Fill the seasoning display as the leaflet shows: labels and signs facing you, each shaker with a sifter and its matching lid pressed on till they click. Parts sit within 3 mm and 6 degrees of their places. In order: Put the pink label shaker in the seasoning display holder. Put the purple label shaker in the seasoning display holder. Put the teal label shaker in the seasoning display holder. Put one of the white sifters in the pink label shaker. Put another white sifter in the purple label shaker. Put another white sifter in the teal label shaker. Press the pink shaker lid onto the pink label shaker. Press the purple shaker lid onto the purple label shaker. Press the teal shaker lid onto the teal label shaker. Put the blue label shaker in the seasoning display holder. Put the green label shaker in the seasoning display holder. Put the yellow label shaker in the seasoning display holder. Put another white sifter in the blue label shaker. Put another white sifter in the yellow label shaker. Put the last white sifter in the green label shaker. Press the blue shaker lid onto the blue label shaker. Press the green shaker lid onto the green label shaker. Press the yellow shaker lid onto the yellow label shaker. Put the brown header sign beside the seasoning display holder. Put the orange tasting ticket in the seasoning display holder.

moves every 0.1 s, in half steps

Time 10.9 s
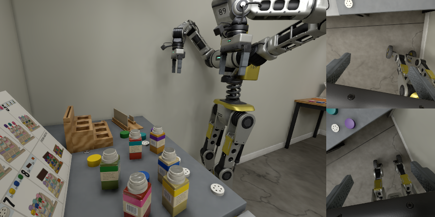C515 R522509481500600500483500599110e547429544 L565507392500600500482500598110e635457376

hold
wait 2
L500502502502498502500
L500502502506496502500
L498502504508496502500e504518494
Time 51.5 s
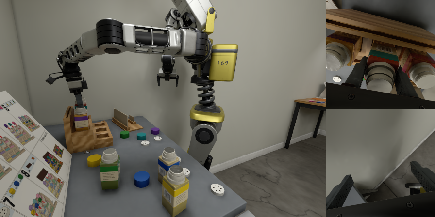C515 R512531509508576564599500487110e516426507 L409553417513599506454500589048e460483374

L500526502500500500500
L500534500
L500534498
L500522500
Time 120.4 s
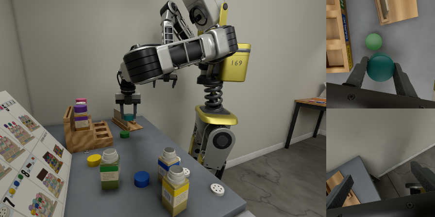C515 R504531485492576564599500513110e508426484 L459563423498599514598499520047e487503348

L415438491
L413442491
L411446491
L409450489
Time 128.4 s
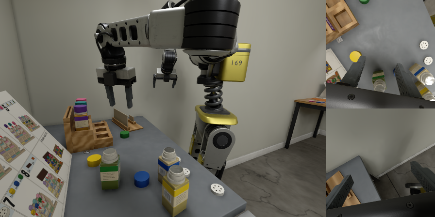C515 R504531485492576564599500513110e508426484 L468538373506597522595501470057e518488316

L584518437502522496500
L584518437502522496500
L586520439504522498500
L586524439504522498500
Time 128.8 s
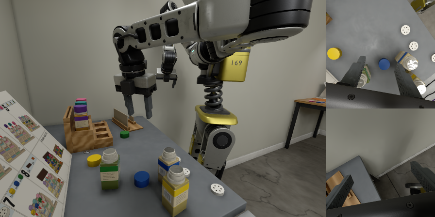C515 R504531485492576564599500513110e508426484 L484541361510597522590500457057e538482310

L584524439504522498500e594466492
L582524439502520498500e592468500
L571520448502516498500
L556516459502514498500
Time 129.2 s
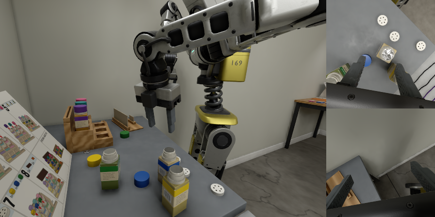C515 R504531485492576564599500513110e508426484 L502547348515596523582501443057e557475310

L533510476
L511504491500504498500
hold
hold
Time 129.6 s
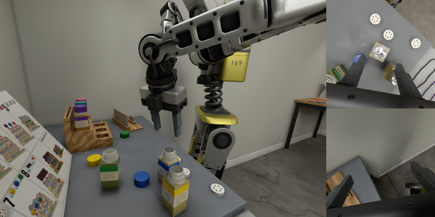C515 R504531485492576564599500513110e508426484 L505548346517596523580500441057e561474310

L502532506
L507564514
L511578515498502500500
L511572515
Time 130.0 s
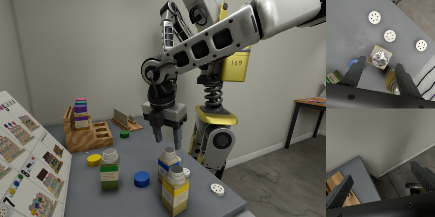C515 R504531485492576564599500513110e508426484 L506560348517596522580499440057e557475309

L509554513
L506534508
L502516504
hold
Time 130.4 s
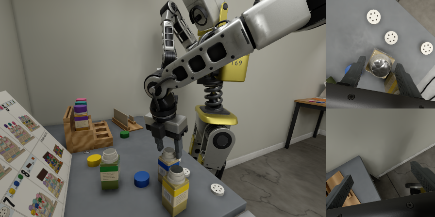C515 R504531485492576564599500513110e508426484 L508567350517596522580500440057e553476309

hold
L500500500500500500460
L500500500500500500460
L500500500500500500460
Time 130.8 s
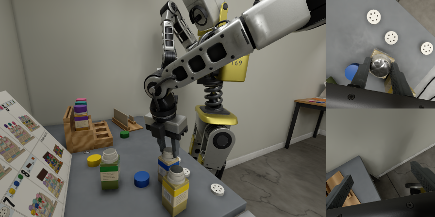C515 R504531485492576564599500513110e508426484 L508567350517596522580499440037e553477309

L500500500502500500490
L500500500502500500490
L500500500500500500490
hold
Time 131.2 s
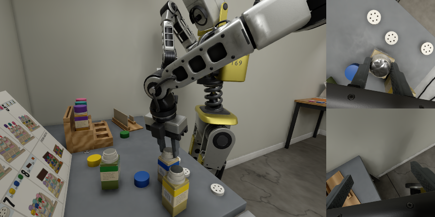C515 R504531485492576564599500513110e508426484 L508567350517596522580500440037e553476309

hold
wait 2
L491472509
L475446524
L453446545500504502500
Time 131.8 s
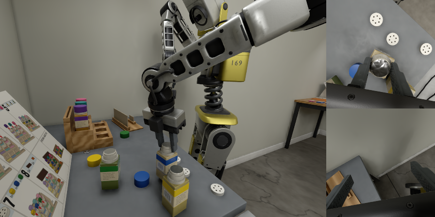C515 R504531485492576564599500513110e508426484 L505561352517596522580500440037e553477309

L434462562500506500500
L422470569500506500500
L422472571500504500500
L424472573500504500500
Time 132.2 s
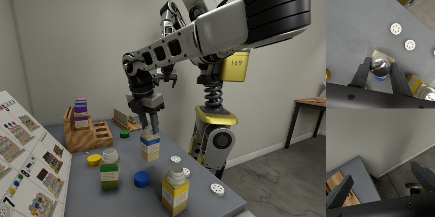C515 R504531485492576564599500513110e508426484 L490554366518596521577500437037e535485310

L424474573500506500500e400530530
L422476573502506502500e400522540
L422480573500506502500e403520548
L422484573500506500500e405516556
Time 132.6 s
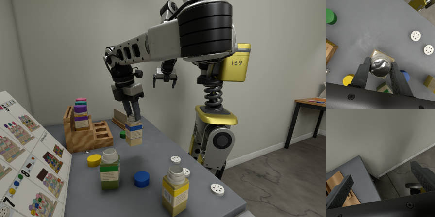C515 R504531485492576564599500513110e508426484 L474549381519596520575500433037e514491319

L420488573500506500500
L422492573
L422496573500504502500
L420498573500506502500
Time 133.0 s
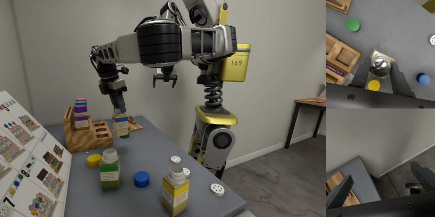C515 R504531485492576564599500513110e508426484 L459547395520596520573499431037e495494333

L420502573502506502500
L422506573502506502500
L420508573500506502500
L420508573500506502500
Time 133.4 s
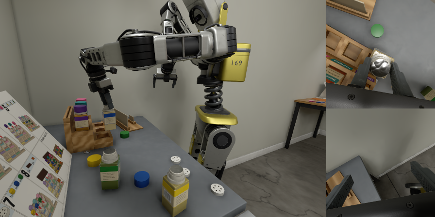C515 R504531485492576564599500513110e508426484 L440548413521596519569499427037e482495354

L422510571500504502500
L437520556500504502500
L454526539
L475520520
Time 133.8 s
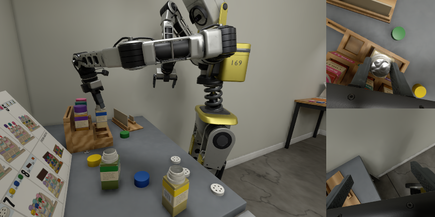C515 R504531485492576564599500513110e508426484 L427552425521596518567500425037e476495376

hold
hold
hold
L500508500500502500500
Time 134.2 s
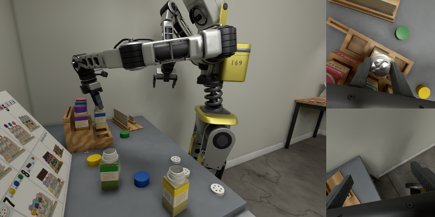C515 R504531485492576564599500513110e508426484 L426553426520596518567500425037e476495378

L500516500
L500522500
L500526500
L500532500
